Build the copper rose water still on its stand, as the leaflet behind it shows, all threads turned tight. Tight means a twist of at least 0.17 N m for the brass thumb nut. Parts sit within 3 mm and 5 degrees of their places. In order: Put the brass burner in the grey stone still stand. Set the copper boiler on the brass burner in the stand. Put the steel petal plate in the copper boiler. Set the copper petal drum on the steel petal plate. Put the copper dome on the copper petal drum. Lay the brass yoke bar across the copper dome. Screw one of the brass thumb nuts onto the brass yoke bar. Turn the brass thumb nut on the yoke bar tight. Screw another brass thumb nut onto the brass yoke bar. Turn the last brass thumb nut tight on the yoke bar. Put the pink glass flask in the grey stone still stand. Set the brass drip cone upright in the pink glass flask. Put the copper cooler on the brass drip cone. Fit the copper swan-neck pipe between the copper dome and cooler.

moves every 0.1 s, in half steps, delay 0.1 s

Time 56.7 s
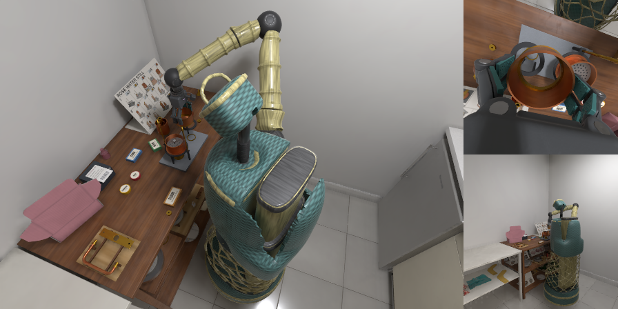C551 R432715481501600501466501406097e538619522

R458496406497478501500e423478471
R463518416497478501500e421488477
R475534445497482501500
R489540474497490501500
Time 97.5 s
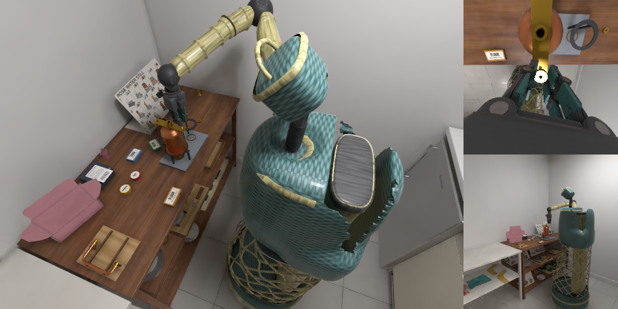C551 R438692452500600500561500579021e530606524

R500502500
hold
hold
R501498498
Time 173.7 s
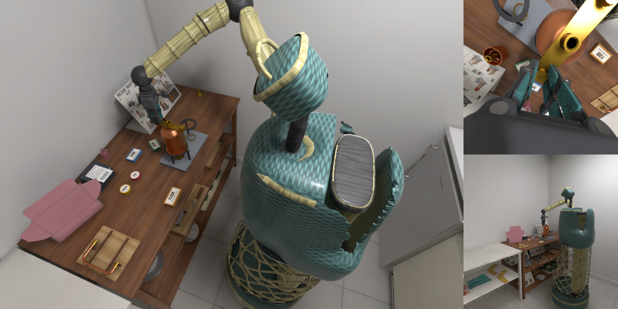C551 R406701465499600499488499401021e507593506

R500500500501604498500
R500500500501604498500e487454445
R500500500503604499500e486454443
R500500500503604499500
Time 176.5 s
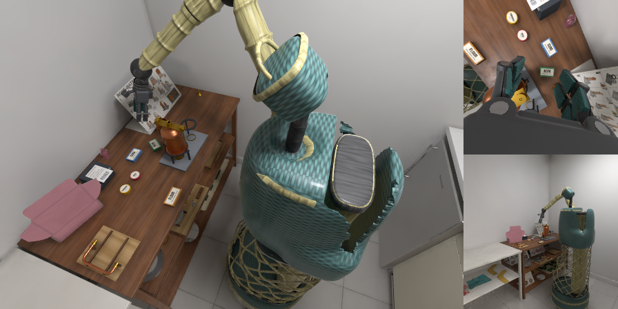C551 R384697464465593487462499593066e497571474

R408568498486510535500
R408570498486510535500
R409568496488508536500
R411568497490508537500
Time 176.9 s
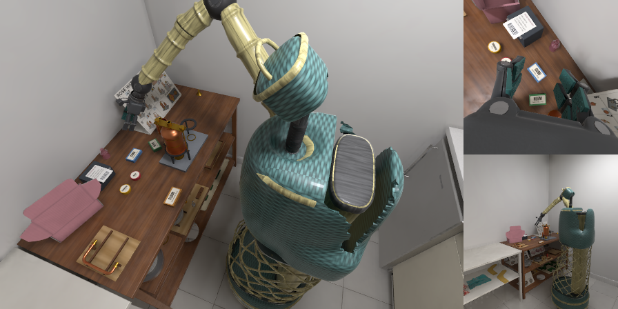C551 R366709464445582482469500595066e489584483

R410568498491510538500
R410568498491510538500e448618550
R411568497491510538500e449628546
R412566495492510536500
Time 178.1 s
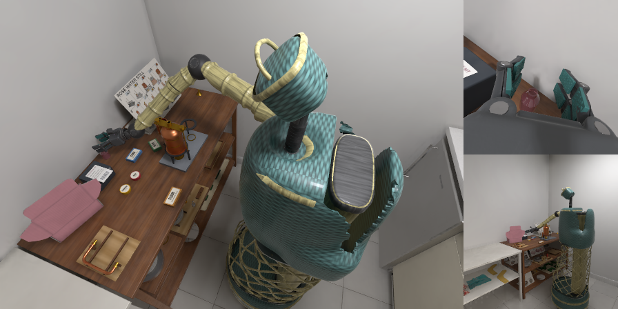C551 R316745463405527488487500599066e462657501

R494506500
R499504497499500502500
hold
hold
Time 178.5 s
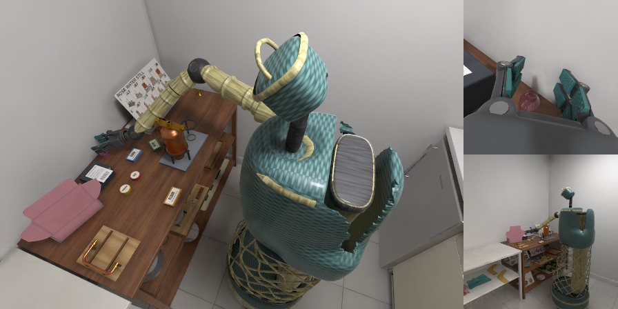C551 R314747463404524487487500599066e461661501

R500498500
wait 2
R508518497
R516538493
R513548494
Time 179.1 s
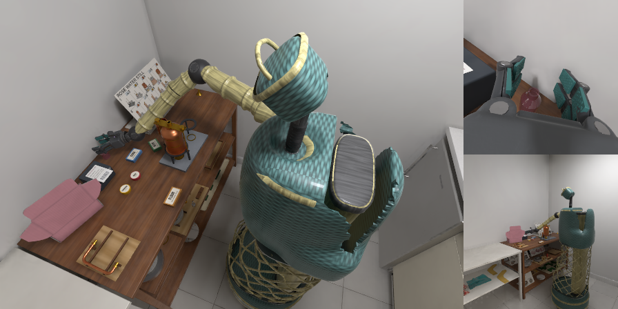C551 R316751463404524487487500599066e462664501

R505548498
R501544498
R500538500
R500524500e494516493
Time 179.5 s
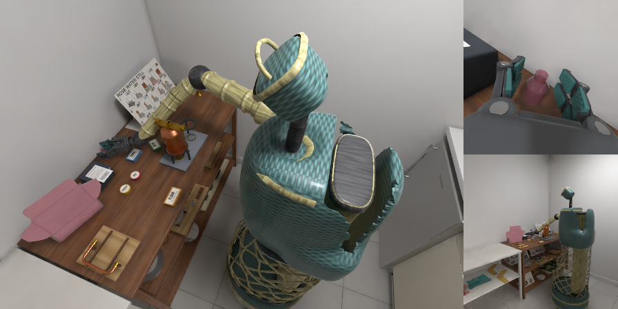C551 R316760462404524487487500599066e461671500

R503518499
R501508498
R500506500
hold
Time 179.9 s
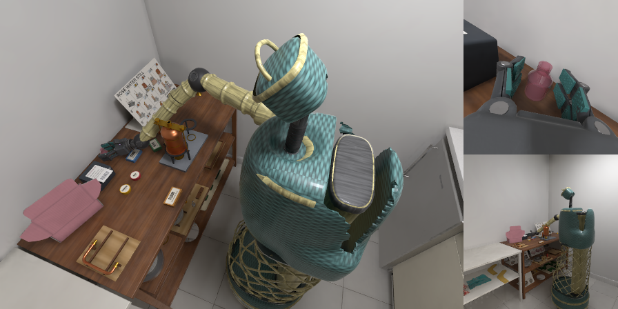C551 R316763462404524487487500599066e460673500

hold
R501498498500500500460
R501498498500500500460
R500500500500500500460
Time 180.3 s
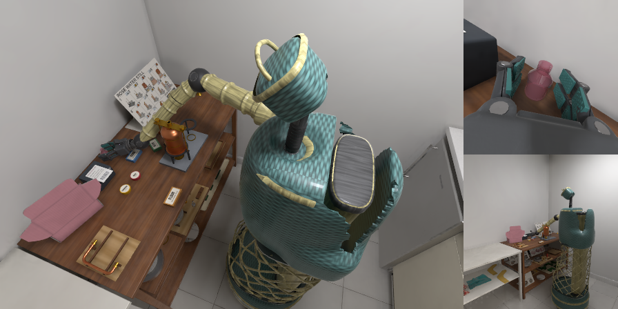C551 R316763462404524487487500599055e460673500

R500500500500500500460
R501500498500500500490
R501500498500500500490
R501500498500500500490
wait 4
R500474500
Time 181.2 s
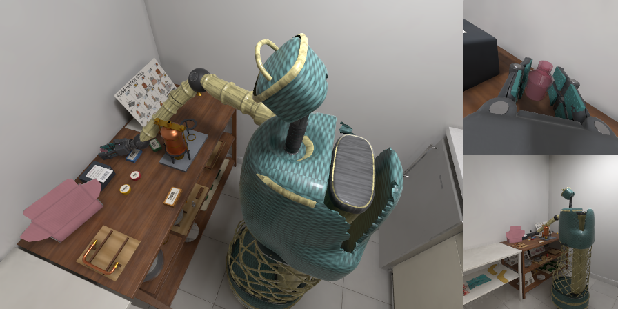C551 R316763462404524487487500599042e460673500

R500444500
R500412500
R501398498e509418506
R498392499
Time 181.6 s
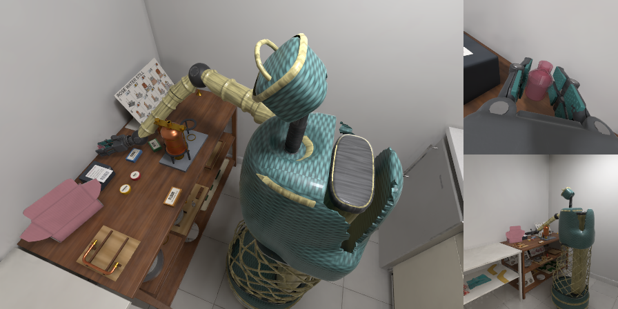C551 R316752462404524488487500599042e462665501

R499392497
R500392500
R500392500e517416496
R498390499
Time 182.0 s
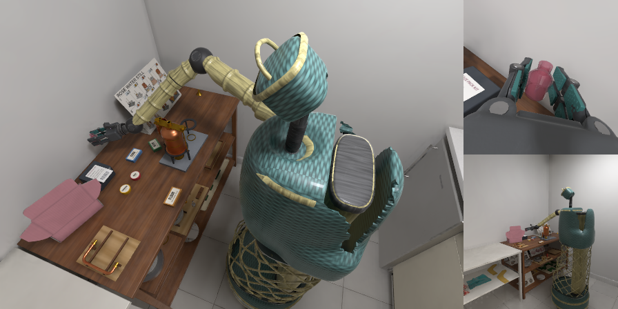C551 R316729462404524488487500599042e465647502

R499390497
R501390498
R500392500e521420485
R498396499
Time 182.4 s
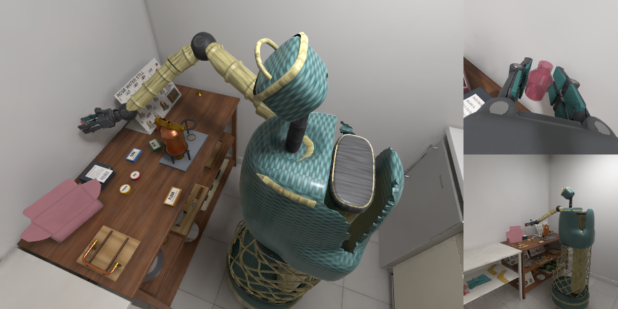C551 R317706462404524487487500599042e470630501

R499404497
R501424498
R500446500
R498466499
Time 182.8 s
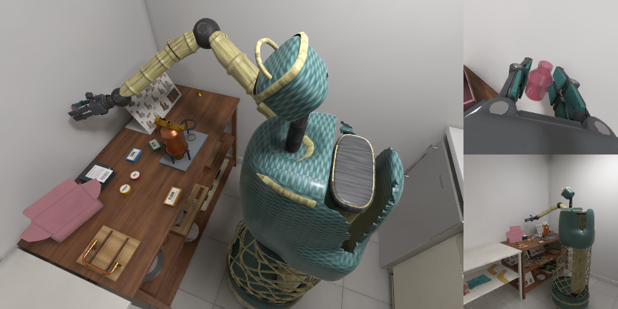C551 R317684462404524487487500599042e475614498

R498480499
R501490498502500501500
R501492498
hold
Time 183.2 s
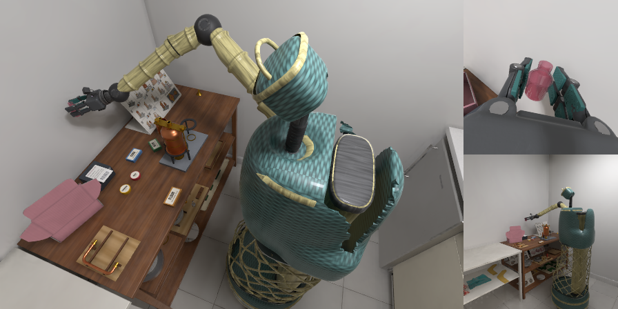C551 R316680462404524488487500599042e476612497

hold
hold
B500500496
B500500484
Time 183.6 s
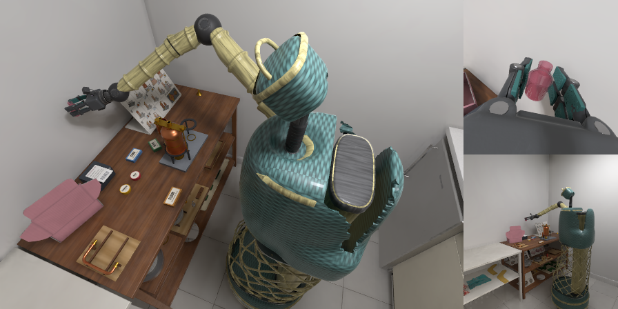C551 R316680462404524488487500599042e476612497

B500500467
R504496506 B500500452
R505498509 B500500441
R505498504 B500500435
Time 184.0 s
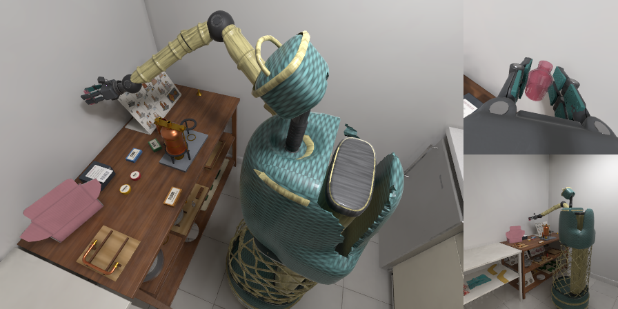C551 R333680495403524501501500600042e496612507

R503498499 B500500434
B500500439
B500500448
R497500497 B500500462
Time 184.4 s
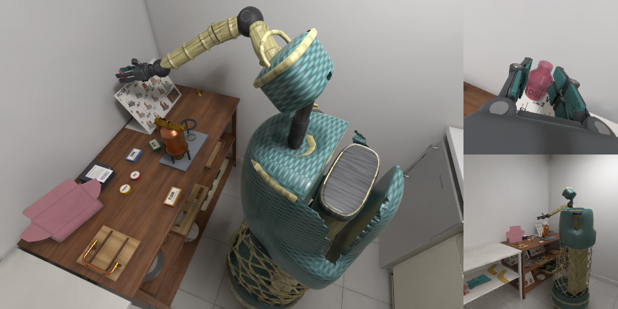C551 R360680529404524516517500599042e519613514

B500500478
R494500493 B496500492
R494500493 B484500499
B468500502
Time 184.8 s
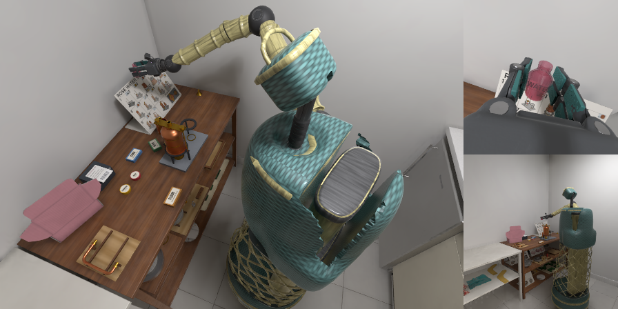C551 R371681539406525522523500597042e534612514

B458500504
B457500503
B464500502
B479500502
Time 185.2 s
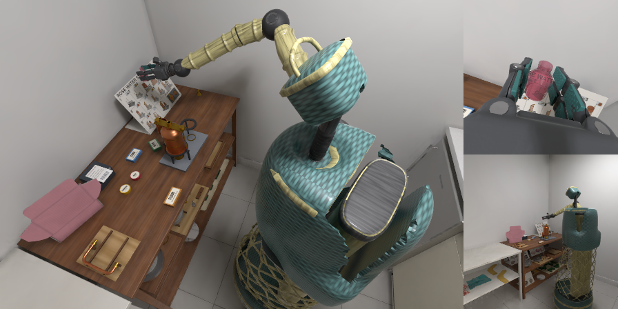C551 R385678527405523522523499597042e544612505

hold
hold
R501496498
hold
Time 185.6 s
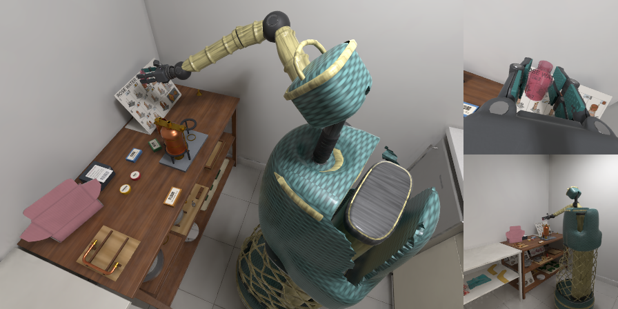C551 R384681524405524522522500598042e546612502

hold
hold
hold
hold
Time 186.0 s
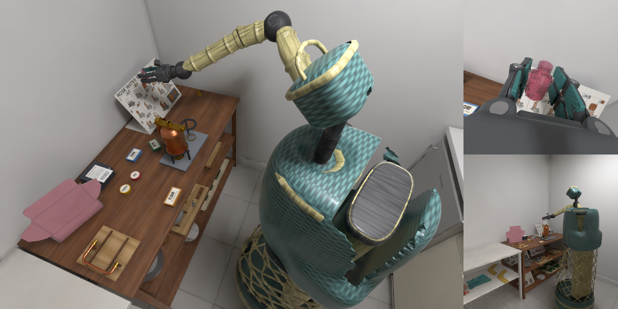C551 R385680525405524522522500597042e547612501

hold
hold
R498506499
R500518500e500518500
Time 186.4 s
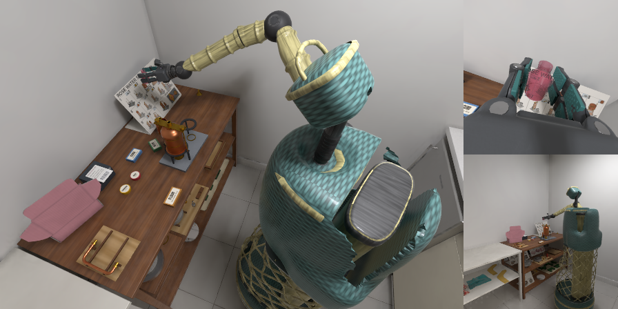C551 R385680525405524522523500597042e547612502

R501534498e500536500
R501548498e501548503
R500550500e500548504
R500544500e499544502
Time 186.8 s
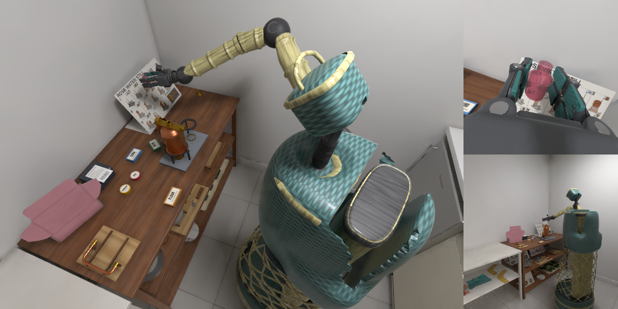C551 R385688525406524522523500597042e547619502

R501538498e500542500
R499538497e501542498
R498534499e501538496
R500520500e501524496
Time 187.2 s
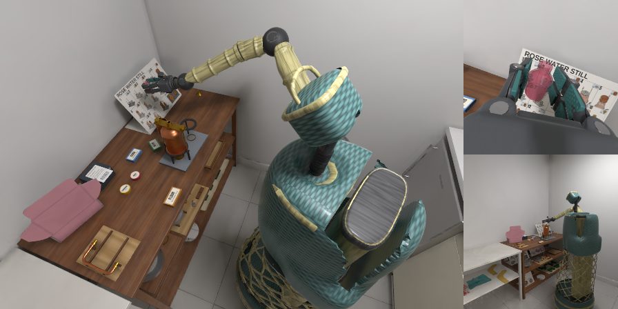C551 R385698525405524522523500597042e547631502

hold
hold
hold
hold
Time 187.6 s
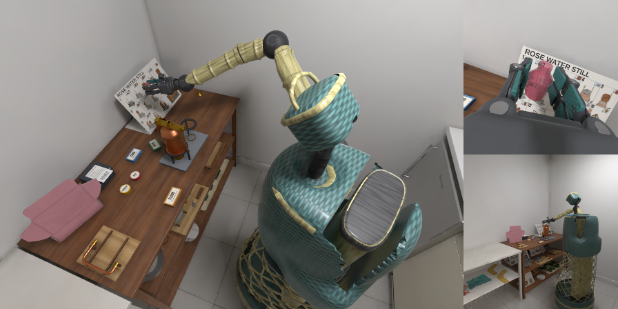C551 R385699525405524522523500597042e547631502

hold
hold
hold
hold
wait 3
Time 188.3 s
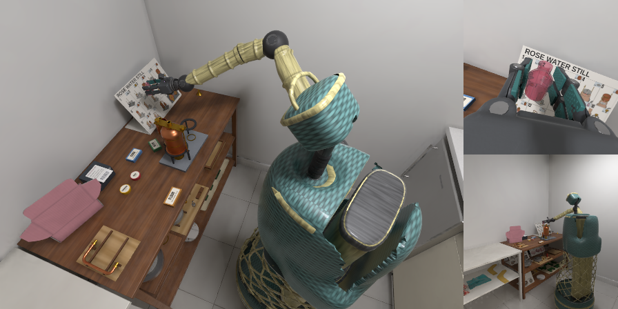C551 R385699525405524522523500597042e547631502

R522504487500502500500
R547508474
R572510460500504500500
R584516452500506500500e544454492
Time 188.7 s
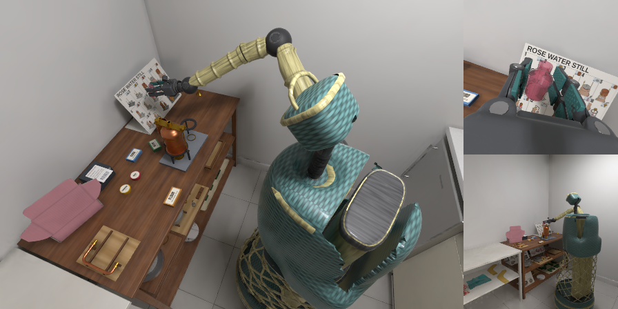C551 R392700521406524523524500597042e550629502

R589520450500506500500e545456490
R590520448500506500500e548462493
R592518448500506500500e549468496
R591518450498506499500e546472497
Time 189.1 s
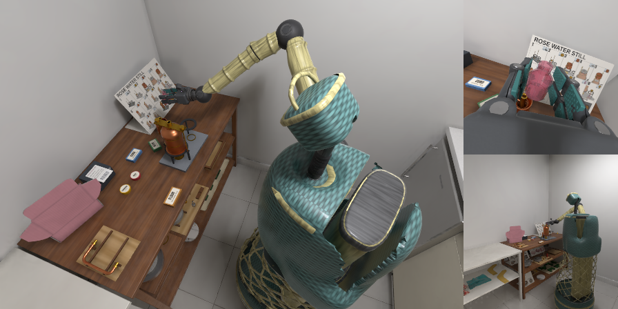C551 R411704510407523528528500596042e560620500

R589520450499506497500e546476497
R589520450501506498500e544482498
R591522450500506500500e541486499
R589524450500506500500e538492502
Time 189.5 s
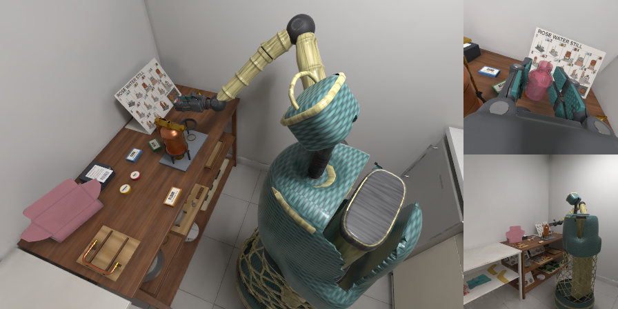C551 R431709499408524532532500595042e571615500

R587534451500506500500e529502507
R581546453500504500500e518516514
R572562460500504500500e506532522
R564576465500504500500e491548529
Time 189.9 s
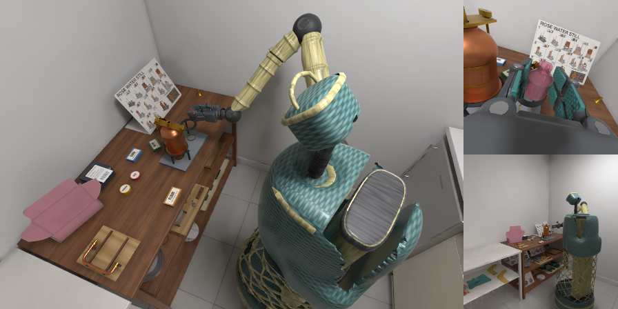C551 R451719488410524535536500593042e578617503

R551588471500504500500e476562533
R537594478e465572533
R523598486e457576532
R514592491e457576528
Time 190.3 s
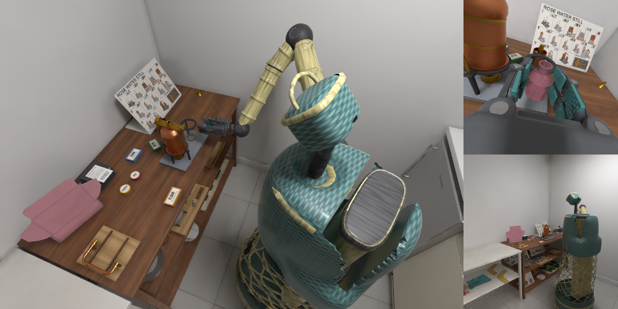C551 R459736483410524537538500592042e573627508

R506572496e463560517
R501550498e476542512
R499528497
R501518498
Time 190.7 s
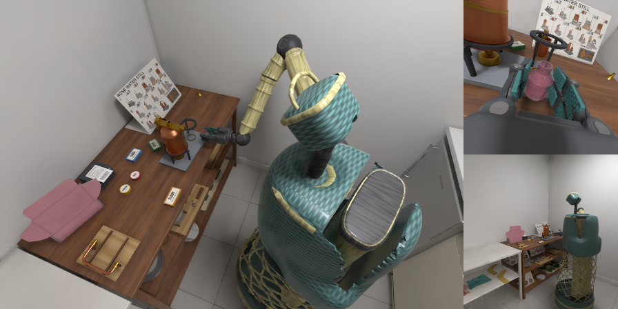C551 R461751483410524537538500592042e565642513

R501510498
R500506500
hold
hold
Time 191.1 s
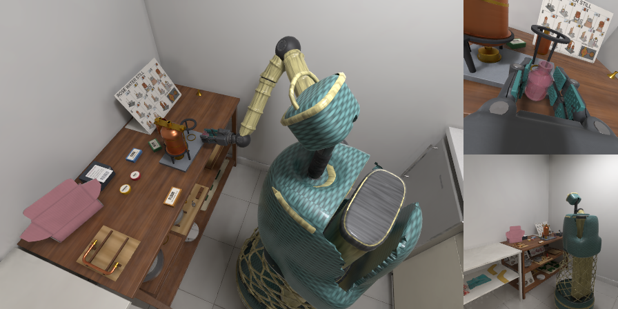C551 R461752483410524537538500592042e564643513

hold
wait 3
R479504509
R456508519
R443508524e465504490
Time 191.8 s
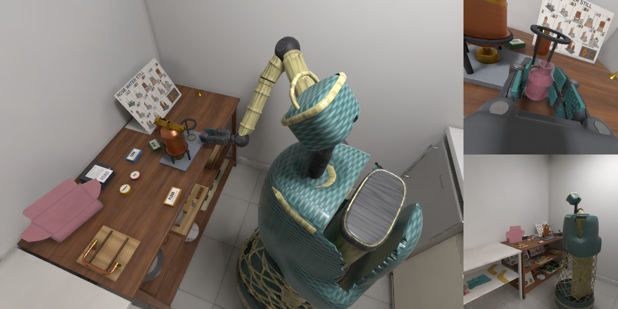C551 R456753485410524537538500593042e562644513

R442506526e462500487
R444504523
R448502522
R458500518
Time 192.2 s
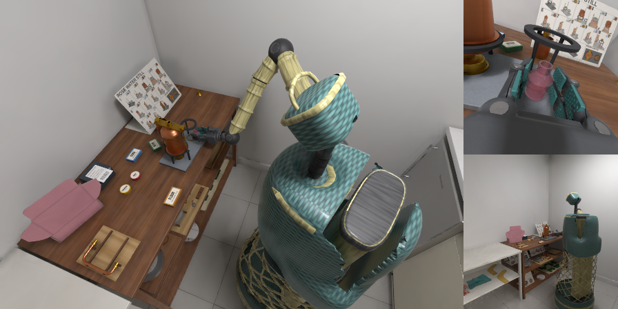C551 R444754490410524537538500592042e555645511

R467498513
R477498508
R485498505
R492500503
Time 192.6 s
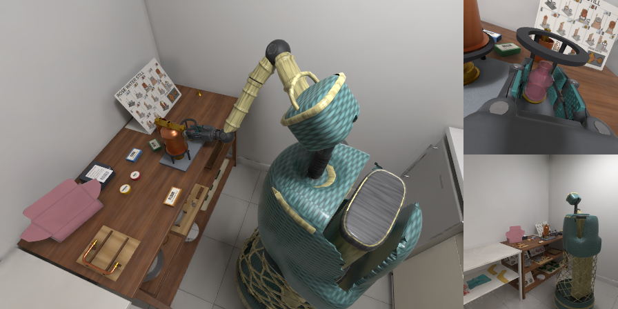C551 R438754492410524537538500592042e553645510

R495500502
hold
hold
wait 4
R498506499498502499500
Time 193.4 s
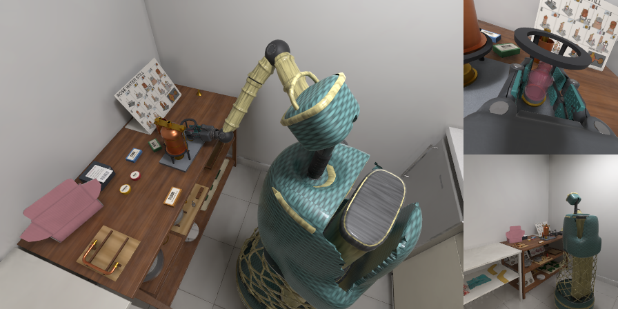C551 R437754493410524537538500593042e552645510

R498512499496502499500e490502498
R498514499
R498512499
R500510500
